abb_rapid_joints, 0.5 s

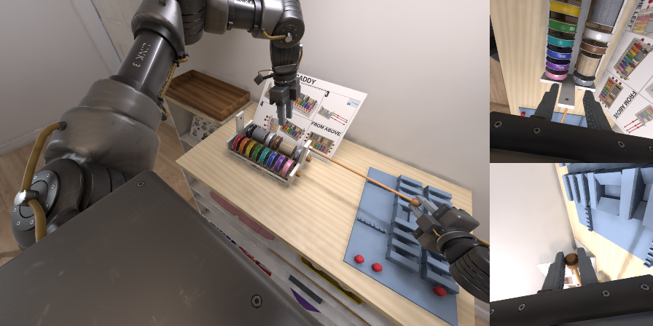R joints 75 48 -108 117 10 -44 1, 614 -170 150, 83 40 -39, -42 -2 -91, 21. L joints 116 32 -122 82 -65 31 53, 605 281 236, 1 -21 -98, 100 4 0, 40. Torso joints 754. Base. Head 40 50. Camera 109 49 625, 49 41 -77, 64 -77 0
T_ROB_R: MoveAbsJ [75.0,48.4,-107.7,117.0,10.3,-43.8,1.3], vmax, fine, tool0;
T_ROB_R: g_MoveTo 20.8;
T_ROB_L: MoveAbsJ [115.8,32.3,-121.9,81.8,-65.4,31.2,53.5], vmax, fine, tool0;
T_ROB_L: g_MoveTo 39.8;
Set_torso [753.6];
Set_base [0.0,0.0,0.0];
Set_head [39.9,50.0];

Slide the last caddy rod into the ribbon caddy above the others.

T_ROB_R: MoveAbsJ [76.3,49.9,-107.3,110.7,7.3,-30.2,3.5], vmax, fine, tool0;
T_ROB_R: g_MoveTo 11.7;
T_ROB_L: MoveAbsJ [115.8,32.4,-121.8,81.9,-65.4,31.2,53.5], vmax, fine, tool0;
Set_head [39.8,50.0];
